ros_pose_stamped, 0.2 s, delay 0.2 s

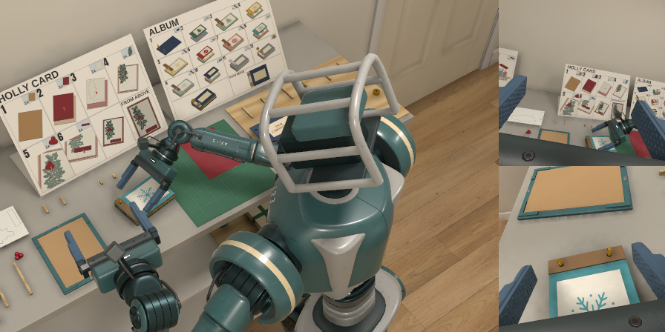R 570 55 876, 9 82 -56, 99 -11 1, 100. L 272 359 1327, 93 -35 -7, -35 -94 1, 110. Base. Camera -358 761 2287, 40 -52 -75, -78 -62 1
right_pose: {position: {x: 0.5697, y: 0.0553, z: 0.8760}, orientation: {x: -0.658, y: -0.590, z: -0.350, w: 0.310}}
right_gripper: {position: 0.0999}
left_pose: {position: {x: 0.2718, y: 0.3591, z: 1.3265}, orientation: {x: 0.720, y: -0.126, z: 0.670, w: 0.126}}
left_gripper: {position: 0.1100}
base: {forward: 0.0000, left: 0.0000, turn_left: 0.000}

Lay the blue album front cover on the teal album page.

right_pose: {position: {x: 0.5482, y: -0.0269, z: 0.8872}, orientation: {x: -0.668, y: -0.582, z: -0.350, w: 0.305}}
left_pose: {position: {x: 0.2717, y: 0.3588, z: 1.3265}, orientation: {x: 0.720, y: -0.126, z: 0.670, w: 0.126}}
base: {forward: 0.0000, left: -0.0001, turn_left: 0.000}
